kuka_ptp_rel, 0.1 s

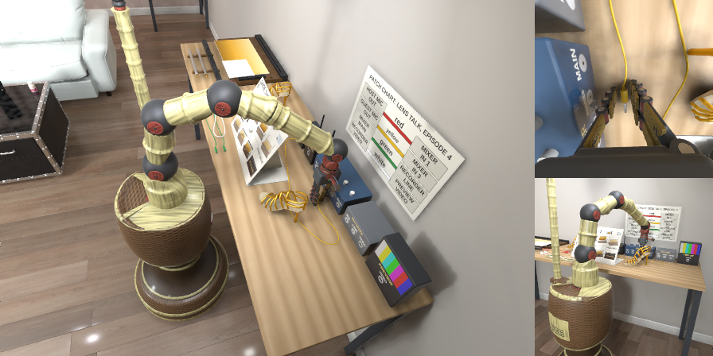R joints 7 10 46 64 0 61 -110, 654 -70 885, -1 0 -100, -97 -23 1, 26. Torso joints 91. Base. Camera 300 -793 1854, 12 65 -75, 99 -9 8

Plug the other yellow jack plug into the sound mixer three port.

PTP_REL {A1 0.03, A2 0.04, A3 0.06, A4 0.04, A5 0.00, A6 -0.15, A7 -0.03}
